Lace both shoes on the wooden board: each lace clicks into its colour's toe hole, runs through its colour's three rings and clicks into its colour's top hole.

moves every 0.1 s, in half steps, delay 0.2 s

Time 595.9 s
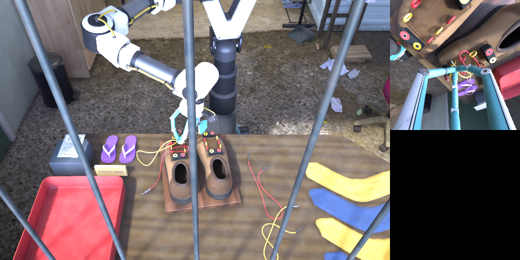C546 R483728462473596501417477450001t500495699i508505699m495503699e423636495

R493502502501486458500
R494504500502484451500
R494506500504486446500
R492504499504488446500
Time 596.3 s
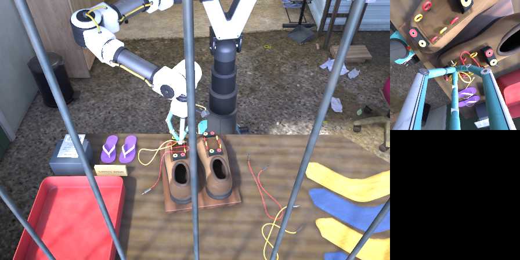C546 R483728462495600501418496443001t500495699i508505699m495503699e411638506

R494502498503492460500
R498500499500496478500
hold
hold
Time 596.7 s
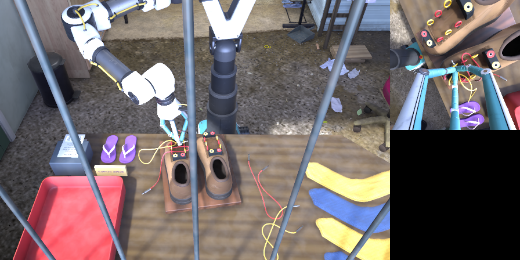C546 R483729462520598503423518439001t500495698i508505699m495503699e403640517

hold
hold
hold
Rt500504499i504502500
Ri503502499
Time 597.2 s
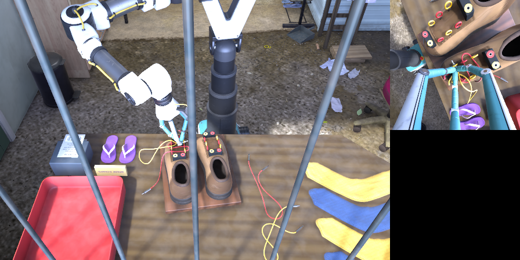C546 R483729462521598503423518439001t500496698i508505699m495503699e403641517

Ri503502499
Rt500504499i503502500
Ri502501501
Ri501500501
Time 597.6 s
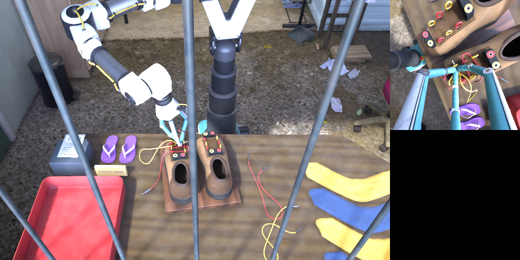C546 R483729462521598503423518439003t500496699i513508698m496504699e403641517

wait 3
R504492501
R503484503
R507474505498494506500
R510470506495488513500e508482486
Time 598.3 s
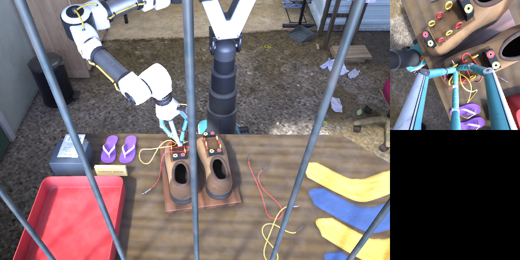C546 R483728462521598503423518439004t500496699i513508699m496504699e403640517

R519476505490478526500
R525486503486470535500
R531494503486464542500
R530496501486462546500
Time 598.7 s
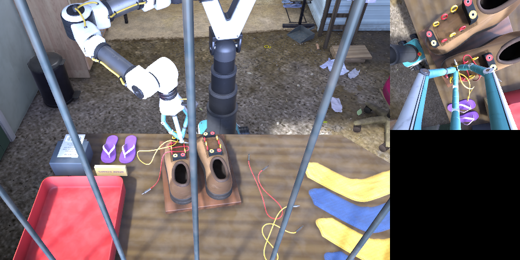C546 R485725462509600500429506430004t500496699i513508699m496504699e406637512

R532498502488460547500
R530498501492460548500
R528500505495464545500
R525498503497468542500
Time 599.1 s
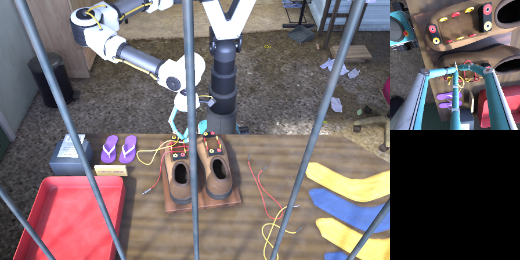C546 R488725462484598492448485416004t500496699i513508699m496504699e419635498

R516498502498478527500
hold
hold
R501498503499500502500
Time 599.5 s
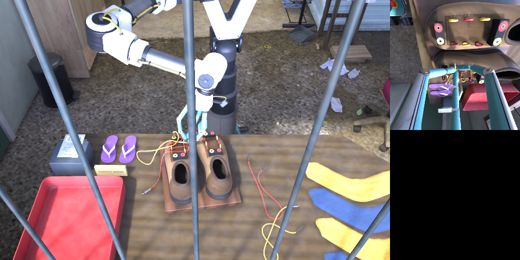C546 R490725462468594487464475410004t500496699i513508699m496504699e429634490

R501498503
hold
hold
Rt500488501m488505500
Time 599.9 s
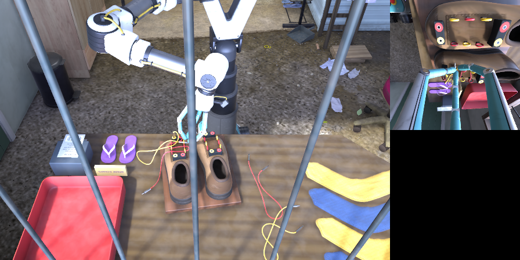C546 R490725462467593487464475410004t500496699i513508699m496504699e430634490

Rm484507503
Rm483509504
Rm483510503
Rm485508501
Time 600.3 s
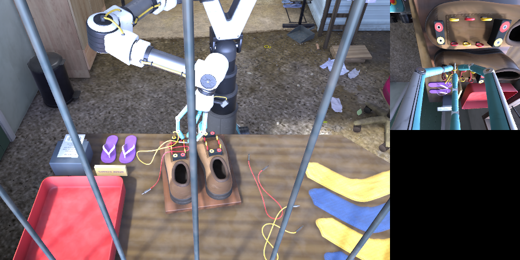C546 R490725462467593487464475410022t500485700i513508699m481511701e430634490

Rm486508500
Rm487508499
Rm487508499
Rm487507498
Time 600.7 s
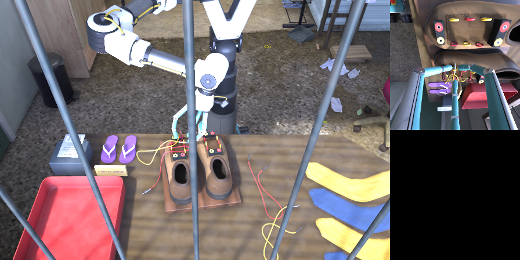C546 R490725462467594487464475410036t500484700i513508699m463521702e430634490

Rm489506498
hold
hold
hold
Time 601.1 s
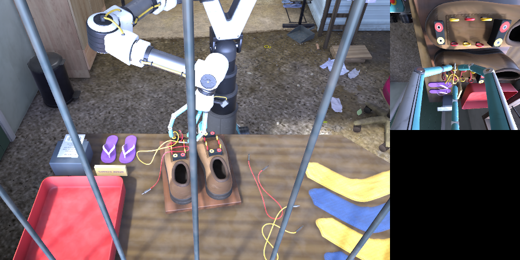C546 R490725462467594487464475410047t500484700i513508699m449530700e430634490

R502506501500506506500
R503514499499514514500
R503524497499518519500
R505526498498518521500
R502522501
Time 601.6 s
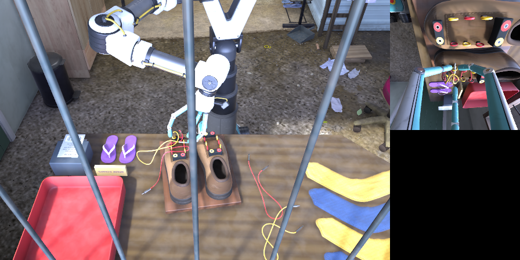C546 R489726462462592488461473412048t500484700i513508699m448530700e434635487

R499518502
hold
R499504502
Ri500500501
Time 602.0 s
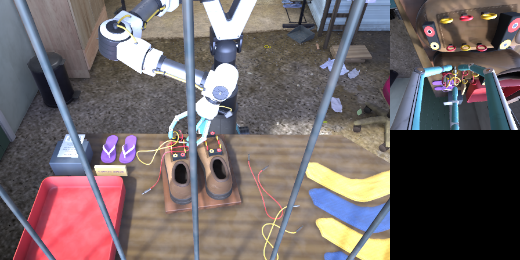C546 R489730461455589490458469415048t500484700i513508699m448530700e439638485

Ri501500501
Ri502500502
hold
Ri503500502
